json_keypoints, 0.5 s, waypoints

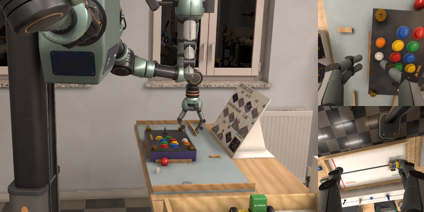R 330 -399 534, 0 0 -100, 0 100 0, 126, tips 0 -75 146, 12 74 147, -12 74 147. L 396 583 116, 0 0 -100, -99 -15 0, 40, tips 0 30 146, 12 -28 147, -12 -28 146. Base. Camera 297 -1227 649, -2 97 -23, 100 3 2
{"right": {"points": [329.9, -399.3, 654.3, 329.7, -472.4, 534.4, 329.7, -326.3, 534.3], "thumb": [0.0, -74.9, 145.6], "index": [11.5, 73.7, 146.7], "middle": [-11.5, 73.7, 146.7]}, "left": {"points": [395.6, 583.0, 235.6, 365.8, 578.6, 115.5, 425.6, 587.8, 115.6], "thumb": [0.0, 29.9, 145.8], "index": [11.5, -27.8, 146.5], "middle": [-11.5, -27.5, 146.1]}, "base": [0.0, 0.0, 0.000]}

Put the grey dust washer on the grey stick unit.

{"right": {"points": [330.1, -398.6, 654.3, 329.9, -471.6, 534.3, 329.8, -325.5, 534.3]}, "left": {"points": [396.3, 583.6, 235.5, 338.3, 574.8, 115.4, 454.6, 592.8, 115.6], "thumb": [0.0, 65.5, 148.1], "index": [11.5, -60.9, 148.9], "middle": [-11.5, -60.3, 149.0]}, "base": [-0.1, 0.0, 0.000]}
